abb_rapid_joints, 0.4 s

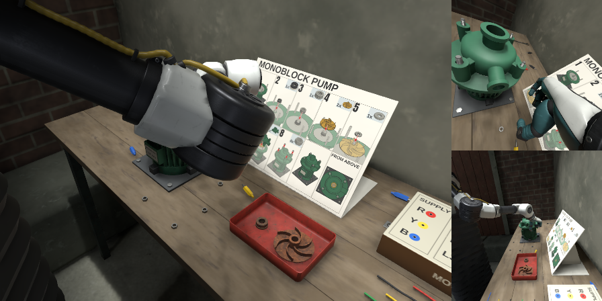R joints -10 59 93 62 -43 8, 417 -510 145, 2 13 -99, 100 -7 1, 37, tips 15 10 114, 15 81 112, 6 44 75, -10 40 66, -21 39 59. Torso joints 443. Base. Camera -315 -439 592, 82 -9 -57, -12 -99 -1
MoveAbsJ [-10.4,59.3,93.0,61.8,-43.1,7.5], vmax, fine, tool0;
g_MoveTo 37.1;
Set_thumb [15.4,10.4,114.3];
Set_index [15.5,81.4,112.0];
Set_middle [6.2,43.6,74.6];
Set_ring [-9.7,40.0,65.5];
Set_little [-21.4,39.4,59.3];
Set_torso [442.8];
Set_base [0.0,0.0,0.0];

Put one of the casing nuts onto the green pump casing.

MoveAbsJ [-14.0,53.8,90.5,54.5,-38.2,13.8], vmax, fine, tool0;
g_MoveTo 28.6;
Set_thumb [16.3,16.1,107.0];
Set_index [16.5,77.1,107.4];
Set_middle [6.2,43.7,73.9];
Set_ring [-9.7,40.0,66.3];
Set_little [-21.4,38.9,59.6];
